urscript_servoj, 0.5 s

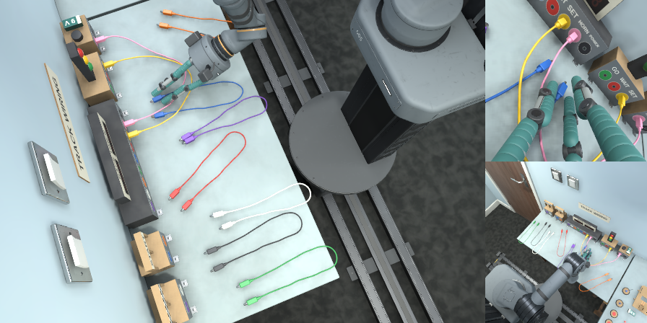R joints 80 -71 87 110 17 -94 114, 601 -175 27, 88 6 -47, 47 4 88, 26. Torso joints 841. Base. Camera 575 348 1078, -10 -25 -96, -93 37 0
servoj([1.3921, -1.2455, 1.5134, 1.9218, 0.3016, -1.6363, 1.9922])
rq_move(203)
set_torso([0.841])
set_base([0.000, 0.000, 0.0000])

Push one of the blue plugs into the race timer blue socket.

servoj([1.3796, -1.2212, 1.5458, 1.8781, 0.2754, -1.6192, 1.9819])
rq_move(255)
set_base([0.000, 0.000, -0.0002])
